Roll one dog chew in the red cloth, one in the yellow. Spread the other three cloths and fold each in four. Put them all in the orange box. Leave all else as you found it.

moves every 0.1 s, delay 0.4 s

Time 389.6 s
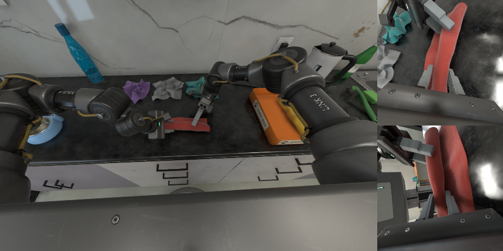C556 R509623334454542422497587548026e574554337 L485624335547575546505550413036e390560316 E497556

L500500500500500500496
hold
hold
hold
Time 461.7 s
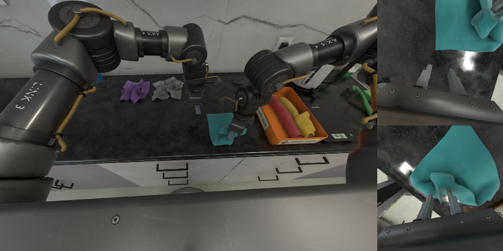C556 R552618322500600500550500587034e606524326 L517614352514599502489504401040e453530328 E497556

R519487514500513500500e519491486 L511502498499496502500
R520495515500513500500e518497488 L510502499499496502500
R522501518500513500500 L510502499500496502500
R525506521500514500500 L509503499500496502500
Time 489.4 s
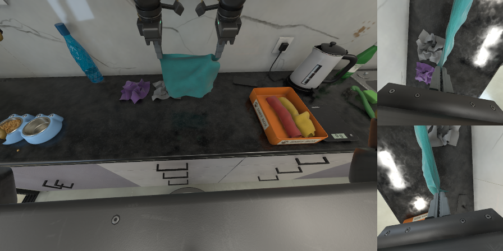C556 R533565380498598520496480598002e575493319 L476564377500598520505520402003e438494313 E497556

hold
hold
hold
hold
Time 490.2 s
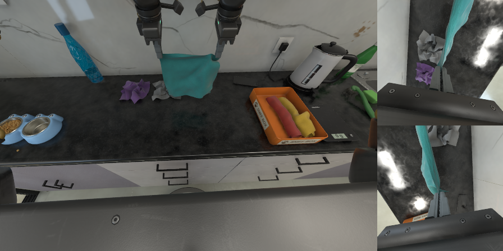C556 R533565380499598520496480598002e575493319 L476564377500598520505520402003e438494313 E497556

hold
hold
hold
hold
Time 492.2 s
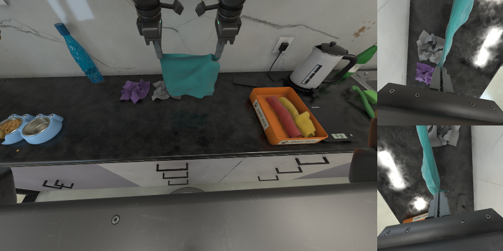C556 R533565380499598520496480598002e575493319 L476564377500598520505520402003e438494313 E497556

hold
hold
hold
hold
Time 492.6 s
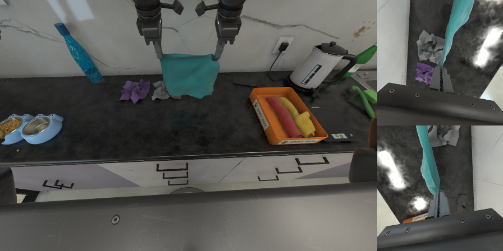C556 R533565380499598520496480598002e575493319 L476564377500598520505520402003e438494313 E497556

hold
hold
hold
R502499491499500499500 L498500490499500501500
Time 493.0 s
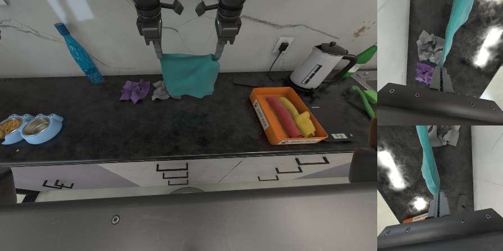C556 R533565380499598520496480598002e575493319 L476564377500598520505520402003e438494313 E497556

R502497480498500499500 L499499480497500501500e495489492
R502495471496500499500 L500497471496499501500e493484488
R502494466496500499500e510486487 L500496466495499501500e492485488
R503495464495500499500e509482484 L501496464495500501500e490486488
R502496462494500499500e511484484 L501498463494500501500e491485486
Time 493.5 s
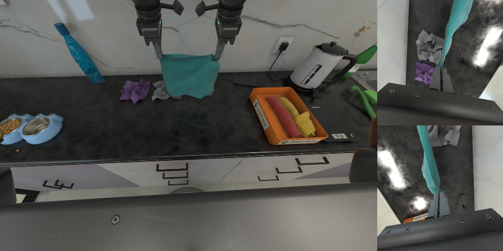C556 R533564377499598519495481598002e577492318 L476564373500598519505519402003e437492311 E497556

R502497461494500499500 L501498462494500501500e491486487
R502498460494500499500 L501499460494499500500e489489489
R503499458493500499500 L502500458493500500500e487493492
R503500455492500500500e517500496 L502501455492500500500
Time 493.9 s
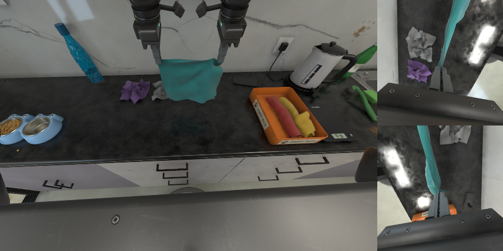C556 R533562364500599513495487599002e581486313 L477562361499599513505513401003e433486307 E497556

R503500452491500500500 L502501451491500500500
R503501450490500500500 L502501449490499500500
R504501449490500499500 L502501449490500500500
R503502451490500499500 L501501452490500500500
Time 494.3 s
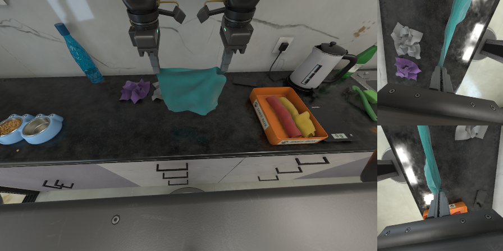C556 R534561348500600505495495600002e586484310 L478562345499600505505505400003e429483303 E497556

R502502458491500499500 L501501458492500500500
R502502466493500499500 L501502466493500500500
R502503474495500499500 L501503475495500500500e493501499
R502504480496500500500 L501505480496500500500
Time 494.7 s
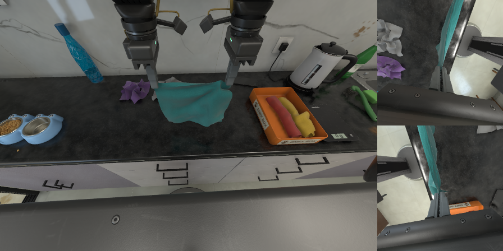C556 R535562329501600493495507600002e593485308 L479562326499600493505493400003e423483302 E497556

R502506484497500500500e505502500 L501506484497500500500
R501509486498500500500e504503501 L501509485
R501511487498500500500 L500511488498500500500
R500513489 L499513490
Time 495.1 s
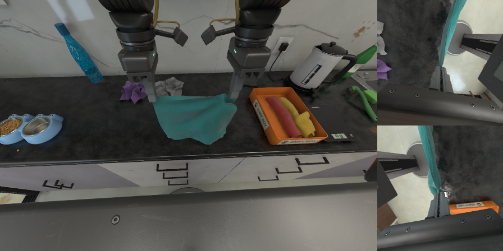C556 R536563318501599486495514599002e596486308 L479563315500599486505486401003e420483301 E497556

R501514492 L500514492498500500500
R501515496 L500515495
R501517502 L500518501
R500521508 L499521508
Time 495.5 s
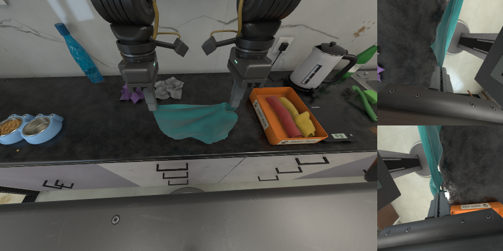C556 R536566313501599484495516599002e597487309 L480567310500599484505484401003e419485303 E497556

R500525515 L498525516
R500528521 L498528522
R500530525 L498530525
R499531527e489518516 L498531526e506518514
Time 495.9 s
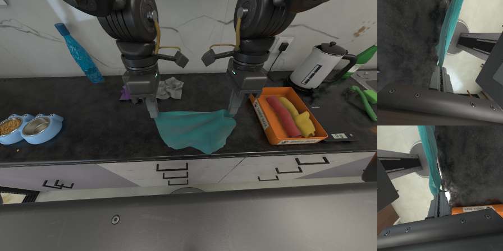C556 R536573313501599484495516599002e597491313 L480573310500599483505483402003e419490307 E497556

R499531527 L497531527e507517513
R499531527 L497531528501500500500
R500532529 L497532529
R500533530501500499500 L498533531502500500500e507526516
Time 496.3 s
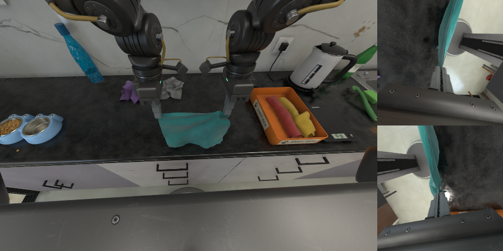C556 R535584322501599483495517598002e594498319 L479584319500598483505483402003e421497313 E497556

R500534531502500499500 L497533531e508528516
R500533531 L497533531502500501500
R500531530502500500500 L497531530502500501500
R500529528502500500500 L497529528503500501500
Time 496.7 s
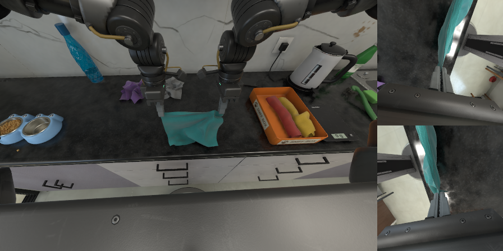C556 R535595333501599483495517598002e590506325 L478596330500599484505484402003e424505318 E497556

R500527526503500500500 L497527526
R500525525503500500500 L497525525503500500500
R500523524503500500500 L497523524503500500500
R500522523504500499500 L497522522504500501500
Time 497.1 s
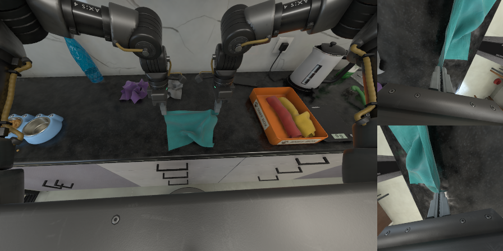C556 R534607344501599485495515599002e586514329 L478607341500599486505486401003e428514323 E497556

R501521521504500499500e490511505 L497521521504500501500
R501520519504500500500 L497520520504500501500
R501517517504500500500 L497517518504500501500
R500515515504500500500 L498515515504500501500
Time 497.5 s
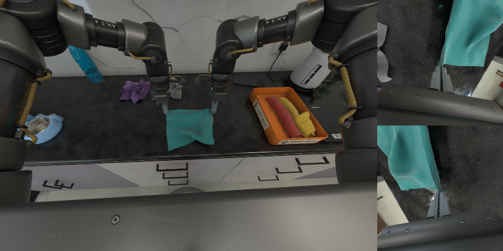C556 R534616354500599489495511599002e582521332 L477616351500599489505489401003e431520326 E497556

R501513513503500499500 L498512513504500501500
R502511511503500499500 L498511511503500501500
R501509509503500499500 L497510509503500501500
R501508508503500500500 L498509508503500500500
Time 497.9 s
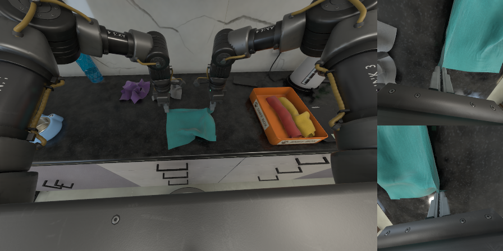C556 R533623361500600494495506600002e580525334 L477623358500600494505494400003e433525327 E497556

R501507507503500500500 L498507507503499500500
R502506505 L498507505502499501500
R502504504 L498505503
R502503502501500499500 L498503501501500501500
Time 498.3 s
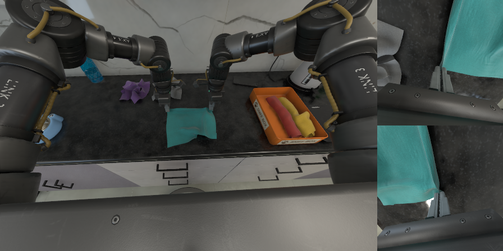C556 R533626365500600498495502600002e578527335 L477626362500600498505498400003e434528328 E497556

hold
hold
hold
R502492493499501499500 L499492494499500501500e500491498
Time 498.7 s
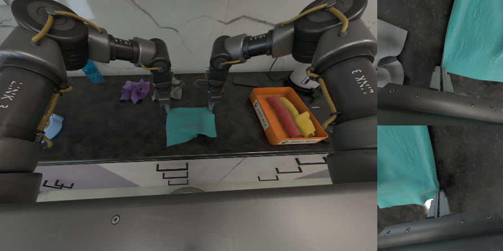C556 R533627366500600500495500600002e578528335 L476627363499600500506500400003e434529328 E497556

R502482487 L500481488e496481495
R502472481499501499500 L501471482498500500500
R502468478498500499500 L501468478
R501465477 L501466477498500500500
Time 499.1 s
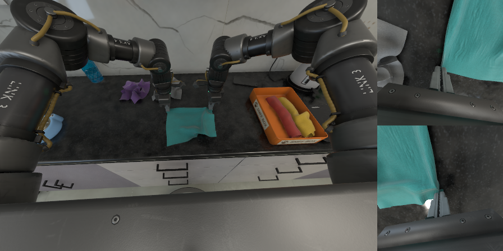C556 R533627366500600500495500600002e578528335 L476627363499600500505500400003e434528328 E497556

R501464477497500500500e508472489 L502465477497500500500
R501464475497500500500 L502464476
R501465474496500500500 L502464475497500500500
R501464473496500499500 L501463473497500500500
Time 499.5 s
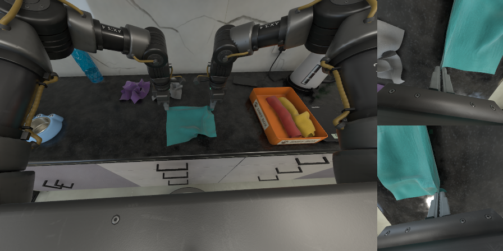C556 R533615358501600499495501600002e582519332 L477615356500600499505499400003e430519325 E497556

R501464473496500499500 L501464473496500500500e494473486
R501463473496500500500 L501463472495500500500
R501461471496500500500 L502461471495500500500
R501461470495500500500 L502461470495500500500
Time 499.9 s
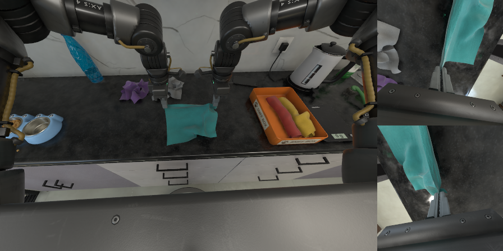C556 R534601348501600494495506600002e586509327 L478601346500600495505495400003e427509321 E497556

R501461469495500499500e506473482 L502462469495500500500
R501465469494500499500e504470478 L501465469494500500500
R501468469494500499500e504470477 L501467469494500500500
R501474469494500500500e506480482 L501473470494500500500
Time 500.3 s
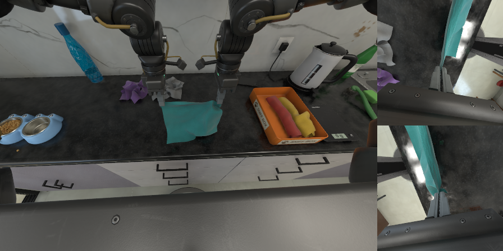C556 R534586337501599490495510599002e589500321 L478586335500599489505489401003e424499315 E497556

R501478470494500500500e507487487 L502479470494500500500
R502485471493500500500 L502485470494500500500
R502488471492500500500 L502488470493501500500
R501491470492500500500 L501490470492500499500
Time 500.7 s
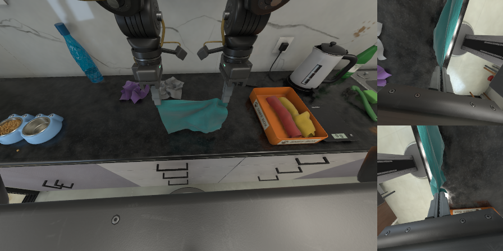C556 R535573325502599483496517598002e591489313 L479573323501598482505482402003e421492310 E497556

R501491469491500499500 L501492469491500499500
R501493470491500499500 L501493470491500499500
R501494471492500500500 L502494472492500500500e495502500
R501496475494500500500 L502496476494500500500
